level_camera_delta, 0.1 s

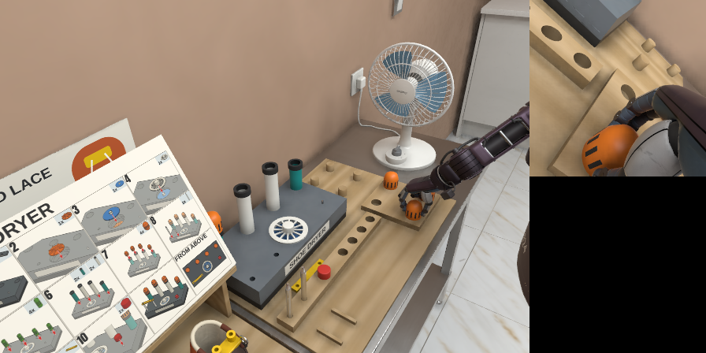R 350 744 867, 0 100 0, -77 0 64, 35, tips 12 17 104, 20 64 105, 5 64 105, -8 34 50, -17 34 45. Base. Camera 794, -4 57 82, 100 8 0

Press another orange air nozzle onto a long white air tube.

R500491500500500500485t503530489i498484496m500484495r500500499l500500499 B500500500
